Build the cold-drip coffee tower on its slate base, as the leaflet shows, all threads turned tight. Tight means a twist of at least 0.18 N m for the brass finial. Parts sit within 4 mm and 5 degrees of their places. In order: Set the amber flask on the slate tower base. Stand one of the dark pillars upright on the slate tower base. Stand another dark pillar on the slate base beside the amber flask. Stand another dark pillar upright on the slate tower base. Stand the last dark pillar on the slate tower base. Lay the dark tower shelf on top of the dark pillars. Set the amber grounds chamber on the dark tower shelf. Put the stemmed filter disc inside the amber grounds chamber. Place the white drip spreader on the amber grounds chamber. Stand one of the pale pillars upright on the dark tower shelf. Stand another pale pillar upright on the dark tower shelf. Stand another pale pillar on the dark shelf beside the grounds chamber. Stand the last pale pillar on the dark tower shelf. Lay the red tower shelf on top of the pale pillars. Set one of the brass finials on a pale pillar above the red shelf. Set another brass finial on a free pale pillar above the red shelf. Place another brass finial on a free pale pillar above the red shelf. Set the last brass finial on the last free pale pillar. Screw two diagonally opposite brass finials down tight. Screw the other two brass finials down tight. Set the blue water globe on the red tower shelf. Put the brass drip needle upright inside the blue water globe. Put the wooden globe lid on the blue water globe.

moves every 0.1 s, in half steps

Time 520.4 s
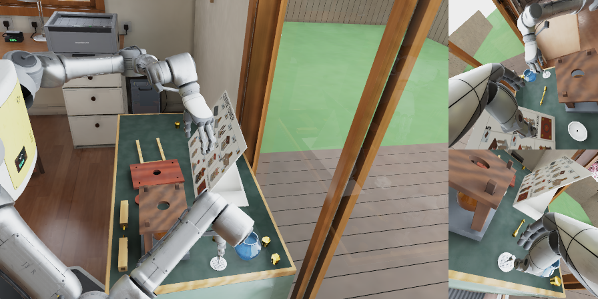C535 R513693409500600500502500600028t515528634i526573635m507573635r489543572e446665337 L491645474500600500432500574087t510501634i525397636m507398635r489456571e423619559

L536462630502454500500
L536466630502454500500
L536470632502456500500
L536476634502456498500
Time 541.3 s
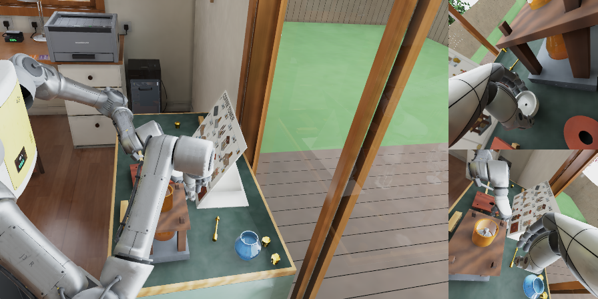C535 R493654419498600501520499598018t516533634i526567635m507568636r489544571e454649330 L472704473501600500415500553050t513484634i526418635m506417635r489456566e398664558

R567514465496560497500 L517422534500522500500t501482497i499509499r500499497
R564514466496552497500 L527402546500532502500t501482497r500499497
R553512472498538498500 L524382532500542500500t501481497r500499497
R539508479498526498500 L514372501500548500500t501482497
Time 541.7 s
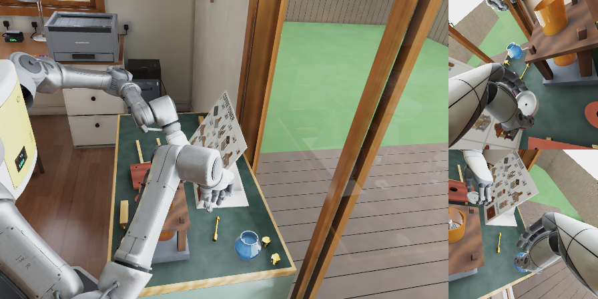C535 R506657413499600500551500586018t516533634i526567635m507568636r489544571e452649328 L477684480501600500431500573050t513484634i526418635m506417635r489455562e403644566

R521504486498514498500 L498374461500552500500t501482497r500499498
R507502493 L484384429500554502500t501482497
L477400405500552502500t501482497r500499499
L473414392500548502500t501482497
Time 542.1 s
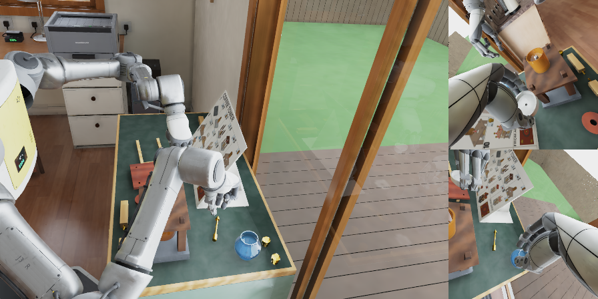C535 R508657412500600500555501584018t516533634i526567635m507568636r489544571e451649328 L474662465500600501462500593050t513484634i526418635m506417635r489454560e417627563

L474438380498540502500t501482497
L475460372498530500500t501482498
L478482381500516500500t501482498
L482494400500506500500t501482497
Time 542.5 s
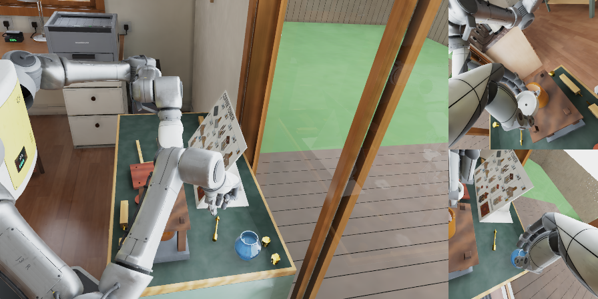C535 R508657411500600499555501584018t516533634i526567635m507568636r489544571e452649328 L470655440500600501479499598050t513484634i526418635m506417635r489454560e433622546

L486506430t501481497
L490516457t501481497
L494516480t501481497
Lt501482497
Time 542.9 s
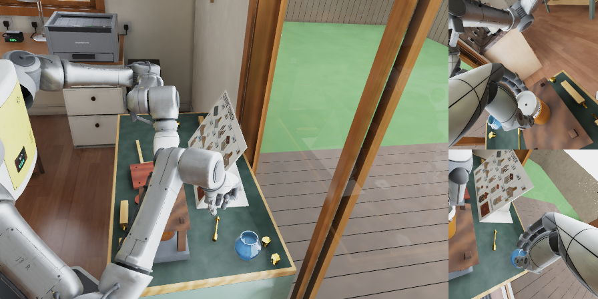C535 R508657412500600499555501584018t516533634i526567635m507568636r489544571e452650328 L469657432500600500480500598050t513484634i526418635m506417635r489454560e437625538

Lt501482497
Lt501481497
Lt501481497
Lt501481497
L497498504t501482497
R497496504 Lt501482497
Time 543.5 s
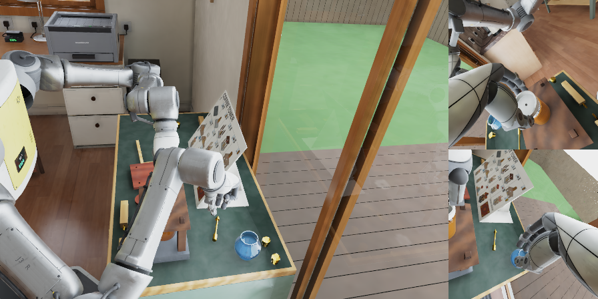C535 R508657411500600500555501584018t516533634i526567635m507568636r489544571e451650328 L469657432500600500480500598050t513484634i526418635m506417635r489454560e437625538

L497498504t501481497
Lt501481497
Lt501481497
Lt501481497
L498500502t501481497
L498504502t501481497
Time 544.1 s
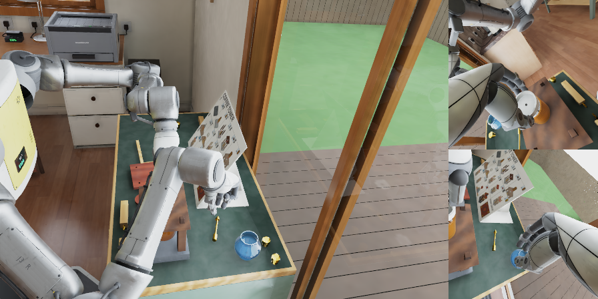C535 R508657412500600500555501584018t516533634i526567635m507568636r489544571e452649328 L469658432500600500480500598050t513484634i526418635m506417635r489454560e437625538

L498508500500500502500t501481497
L498510500t501481497
L498510502t501481497
L498510502t501481497
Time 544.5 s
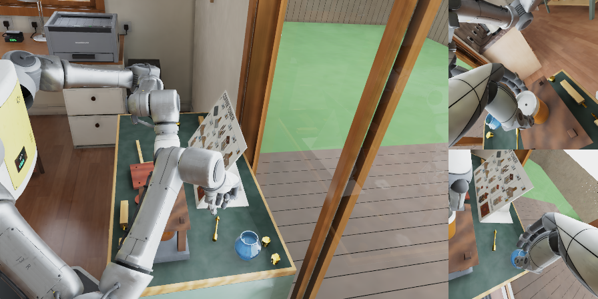C535 R508657412500600500555501584018t516533634i526567635m507568636r489544571e452649328 L469660432499600500480500598050t513484634i526418635m506417635r489454560e437627538

L498508502t501481497
L498506502t501481497
Lt501481497
Lt501482497
Lt501482497
L498498502t501482497
Lt501481497
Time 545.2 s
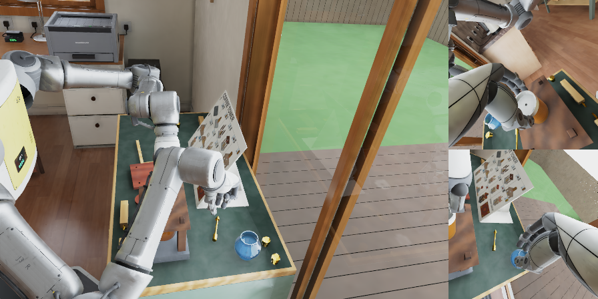C535 R508657412500600500555501584018t516533634i526567635m507568636r489544571e452649328 L469661432499600500480500598050t513484634i526418635m506417635r489454560e437627538

Lt501481497
Lt501481497
Lt501482497
Rt499496500i500504500m500504500 L498500502t500491499i499505499m500505499
Rt499493500i500508500m500507500 Lt500499500i500500501m500501500
Rt498490500i500510500m500510500 L498502502t500501500i500499500m500499500
Ri500508500m500508500 Li500499500
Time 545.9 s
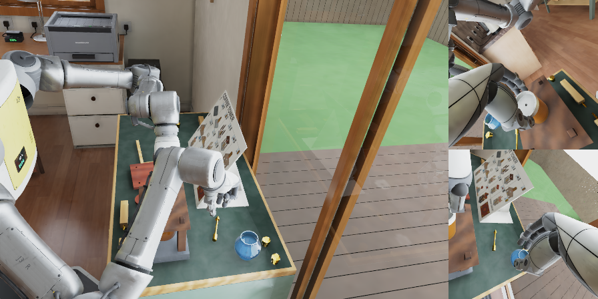C535 R508657412500600500555500584031t515527634i526575635m507575636r489544571e452649328 L469661432499600500480500598053t513486634i526417636m506416635r489454560e437628538

Lm500499500
Lt500501500i500499500m500499500
Lt499504500i500494500m500494500r500500501
Lt499508500i500490500m500492500r500502505
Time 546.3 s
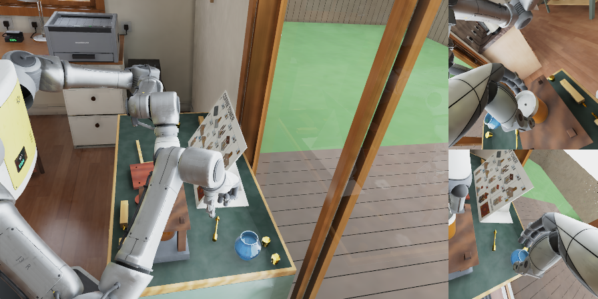C535 R508657412500600500555501584040t514523634i526579635m507579636r489544571e452649328 L469661432499600500480500598060t512488634i526413636m507412635r489454561e437628538

Lt499508500i500490500m500491500r500501506
Lt499504500r500501506
Lr500501506
hold
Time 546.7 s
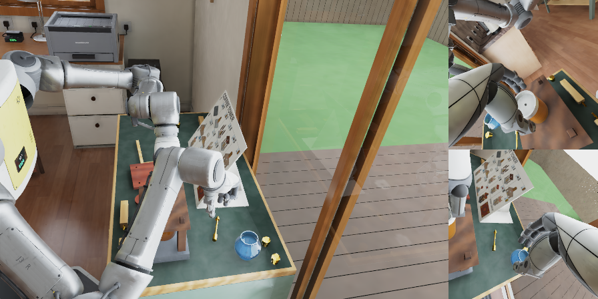C535 R508657412500600500555501584040t514523634i526579635m507579636r489544571e452649328 L469661432499600500480500598073t511494634i526405636m507405635r489456569e437628538

Lr500501503
hold
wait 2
L498484502
L498458502
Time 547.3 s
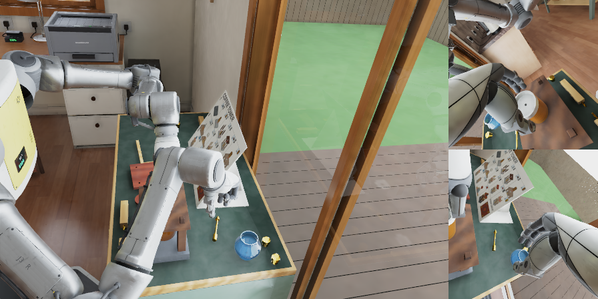C535 R508657412500600500555501584040t514523634i526579635m507579636r489544571e452649328 L469661432499600500480500598073t511494634i526405636m507405635r489457571e437627538

L494444527
L488450569
R486490509500496500500 L484462609
R465478519496488499500 L481470631
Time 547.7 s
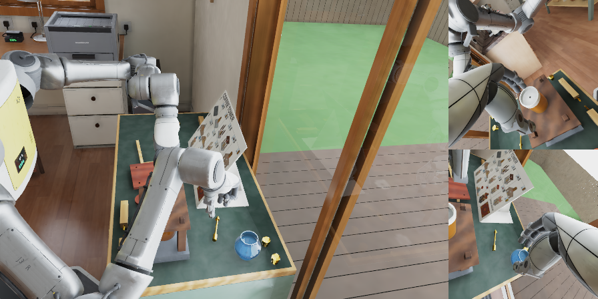C535 R507657412500600500554500584040t514523634i526579635m507579636r489544571e452649328 L467651444500600500479500598073t511494634i526405636m507405635r489457571e431621548

R441464531494474501500 L481476639
R418452542491458502500 L485480640
R401452555489444504500 L489488641502498502500
R392458566487432503500 L493496642500492502500
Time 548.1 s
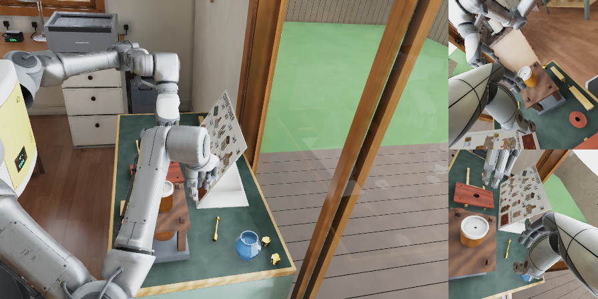C535 R492648420500600494529506596040t514523634i526579635m507579636r489544571e457643332 L465647473500600500479500598073t511494634i526405636m507405635r489457571e413617567

R393472574487428505500 L497504644497480504500
R400490577487426505500 L501508645495466503500
R407510577485426505500 L505512642495456505500e394478550
R408526569485424505500e534480585 L508516640494448507500e393474541
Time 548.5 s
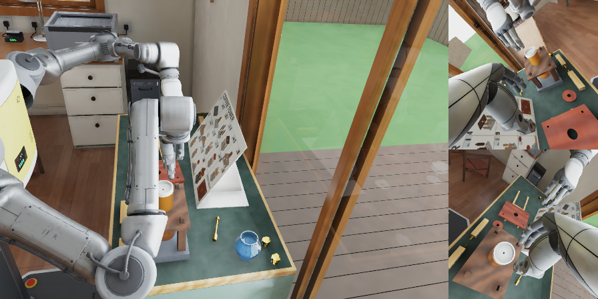C535 R472646435504599484477517596040t514523634i526579635m507579636r489544571e466638347 L465648502498600495458503591073t511494634i526405636m507405635r489457571e389613581

R409538557487424505500e527482579 L508520639493442507500e401474533
R407546544487426505500e522482572 L511526637493438505500e407478524
R403552533487426505500e517488567 L513528635493436505500e421480516
R402558521487426505500e511500568 L516530632491436506500e438482512
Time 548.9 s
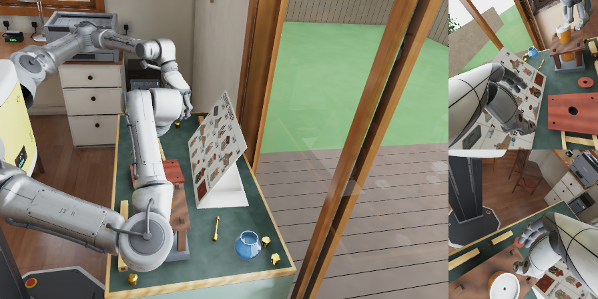C535 R453655445512597477431525569040t514523634i526579635m507579636r489544571e470634362 L467654531497599488424506564073t511494634i526405636m507405635r489457571e369608586

R401568512487426505500e507500565 L520536633491434506500
R407578507487426505500e504502568 L522540631493434507500
R418592503487428505500e500506569 L525546628493436505500
R432612502487430505500e494522568 L527552624493438505500
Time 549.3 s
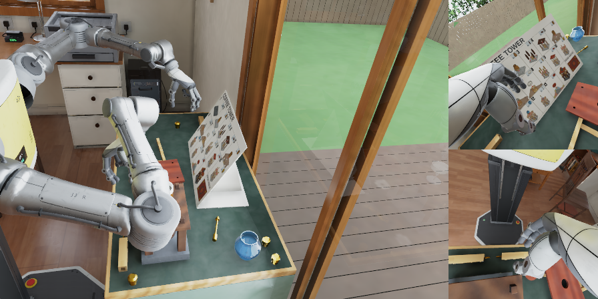C535 R434672447522595476406527521040t514523634i526579635m507579636r489544571e471635376 L472662559500598479403504523073t511494634i526405636m507405635r489457571e361606587

R458618504489438504500e494514560 L530554623493444505500
R483610503491450504500e490520547 L533558617495450503500
R502586502495466503500 L538562614497460504500
R506564499498480502500 L540566612498472502500
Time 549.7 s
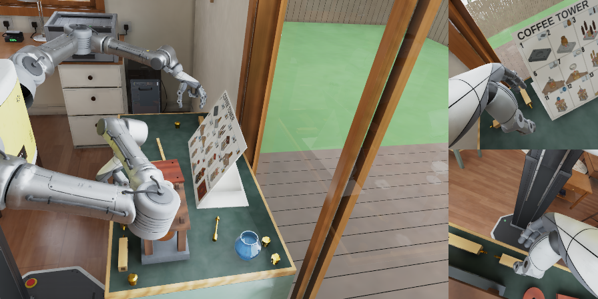C535 R430695449527594478404524483040t514523634i526579635m507579636r489544571e469639387 L479674585504597475401501487073t511494634i526405636m507405635r489457571e364613587

R506536499 L540568610500484500500
R502514498 L541570609
L537570596
L531568576
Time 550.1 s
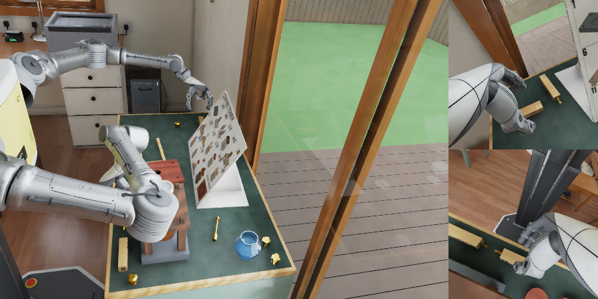C535 R431700449528594479405524480040t514523634i526579635m507579636r489544571e468642387 L487688608506596474402501480073t511494634i526405636m507405635r489457571e379626583

L521562547
L510552519
L506536501
hold
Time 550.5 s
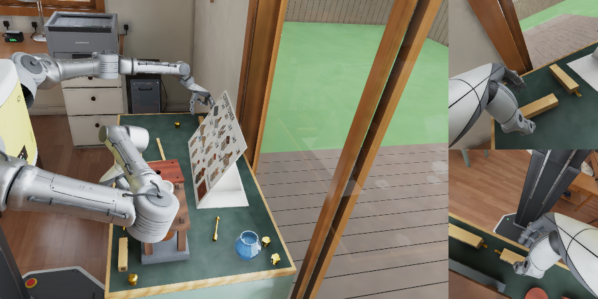C535 R431700449528594479405524480040t514523634i526579635m507579636r489544571e468642387 L490700616506596474402501480073t511494634i526405636m507405635r489457571e390633578

hold
hold
hold
hold
hold
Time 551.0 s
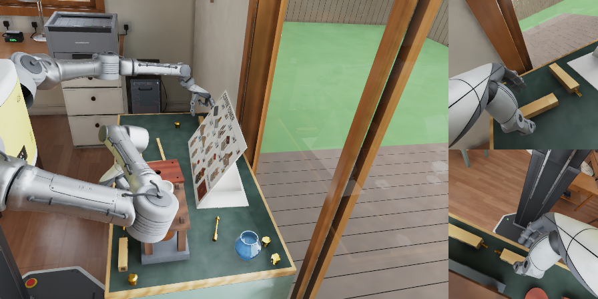C535 R431700449528594479405524480040t514523634i526579635m507579636r489544571e468642387 L490700615506597475402501480073t511494634i526405636m507405635r489457571e390634577

R499500496 L498496491
L498494491
L497494493
hold
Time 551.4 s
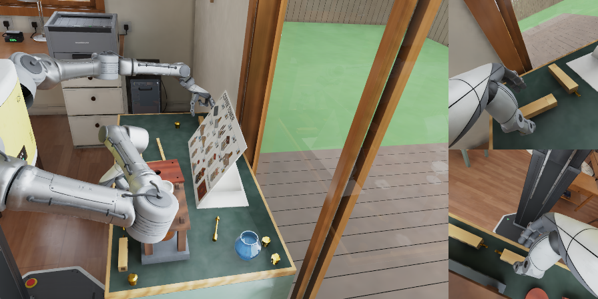C535 R431700449528594479405524480040t514523634i526579635m507579636r489544571e468642387 L490700615506597475402501480073t511494634i526405636m507405635r489457571e390634578

hold
hold
R503514496t500502500i500497500m500497500
R507530497t500506499i500498500m500497499
R508536500t500502500i500499500m500499500
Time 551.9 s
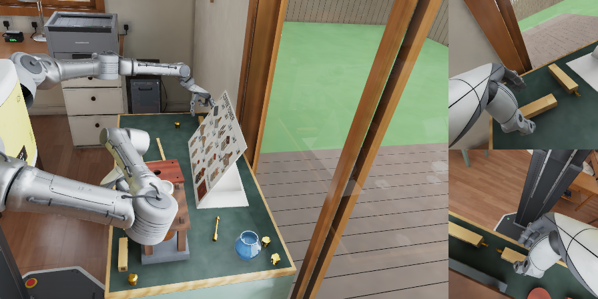C535 R432703448528594479405524480036t514525634i526577635m507577635r489544571e468644386 L490700615506597475402501480073t511494634i526405636m507405635r489457571e390634578

R508532502t500502500i500499500m500499500
R504526499502498500500t500498500
R502520498t500499500
hold
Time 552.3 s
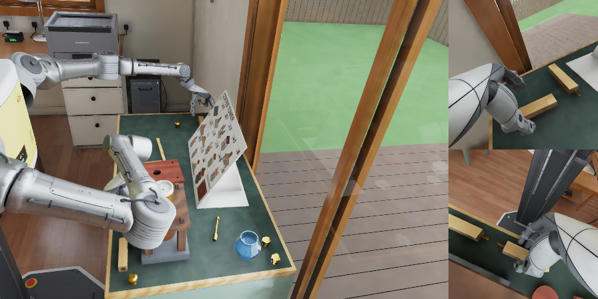C535 R433709449528594479405524479035t514525634i526576635m507576635r489544571e467646386 L491700615506597475402501480073t511494634i526405636m507405635r489457571e390634578

hold
R498500498
Rm500501500
Rt500501500i500499500m500499500
Rt501504500i500495500m500496500
R498500500
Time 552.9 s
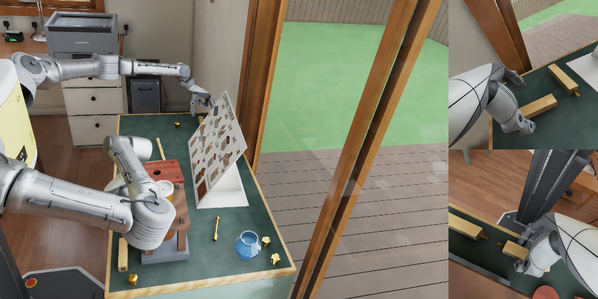C535 R433709449528594479405524479030t515527634i526573635m507573635r489544571e466647386 L491700615506597475402501480073t511494634i526405636m507405635r489457571e390634578

Ri500495500m500496500
Rt500503500i500495500m500496500
Ri500495500
Rt500503500i500495500m500496500
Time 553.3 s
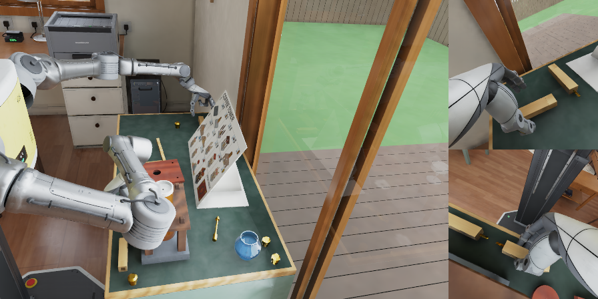C535 R433709449528594479405524479023t515529634i526568636m507569635r489544571e466647386 L491700615506597475402501480073t511494634i526405636m507405635r489457571e390634578

Rt500501500i500499500m500501500
Rt501514497i499495498m500495498r500500498
Rt503527491i498489496m499489495r500500497
R498496498t504534486i497484494m499484493r500500497
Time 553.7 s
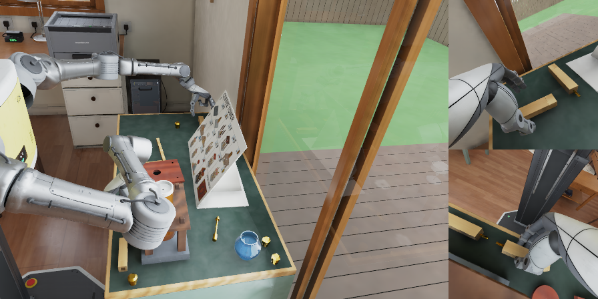C535 R433709449528594479405524479019t516532634i526567635m507569635r489544569e466647386 L491700615506597475402501480073t511494634i526405636m507405635r489457571e390634578

R496488497t503532487i497483494r500500497
R493474496t503531487i497481493m499483493r500500497
R489452494502504500500t503531488r500500497
R488434491503510505500t503531488r500500497
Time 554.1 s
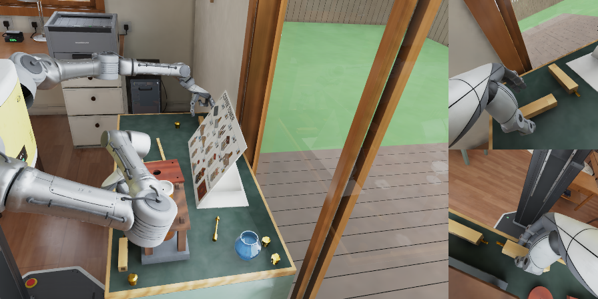C535 R432702449527594480405524481018t516533633i525568635m506568635r489544565e467644386 L491700615506597475402501480073t511494634i526405636m507405635r489457571e390634578

R487420483507530516500t503531487r500501497
R492414478510550529500t503531487r500501497
R500420469511560537500t503531487
R503430466508564538500t502531487r500501498
